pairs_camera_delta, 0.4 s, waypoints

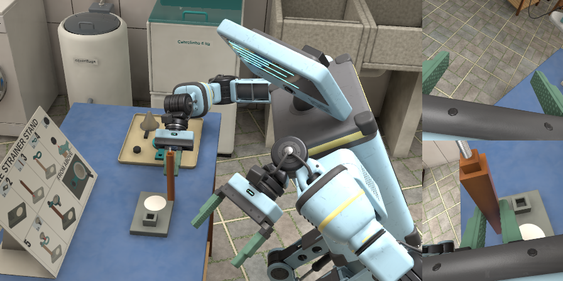R -115 90 1435, -8 94 -32, -100 -7 5, 19. L 11 186 927, -67 74 -9, -62 -48 63, 110. Base. Camera 1091, 3 -80 -59

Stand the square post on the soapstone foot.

R: position x=-38 y=+24 z=-28 rotation rx=+0.0 ry=+0.1 rz=+0.1 grip=-19 | L: position x=-1 y=+1 z=+0 | base forward=+0 left=+0 turn_left=+0.0
